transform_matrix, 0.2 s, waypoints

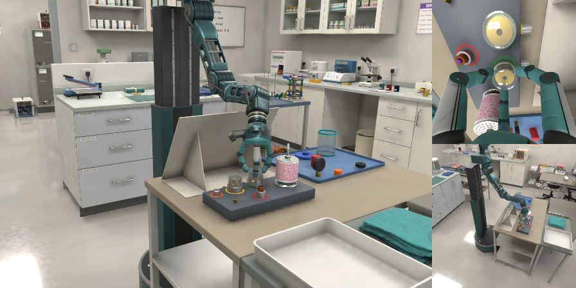R 609 -119 97, 0 -1 -100, -78 62 -1, 46, tips 0 -29 153, 28 16 152, -28 16 153. Base. Camera 1515 -916 508, -79 56 -26, 57 82 1
matrix: -0.620 -0.784 0.002 0.609 -0.784 0.620 -0.008 -0.119 0.005 -0.006 -1.000 0.097; gripper: 0.046; thumb: 0.000 -0.029 0.153; index: 0.028 0.016 0.152; middle: -0.028 0.016 0.153
base: 0.000 0.000 0.000

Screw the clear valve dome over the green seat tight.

matrix: -0.794 -0.608 -0.004 0.609 -0.608 0.794 -0.003 -0.119 0.005 0.000 -1.000 0.096; gripper: 0.030; thumb: 0.000 -0.026 0.152; index: 0.026 0.015 0.152; middle: -0.026 0.015 0.152
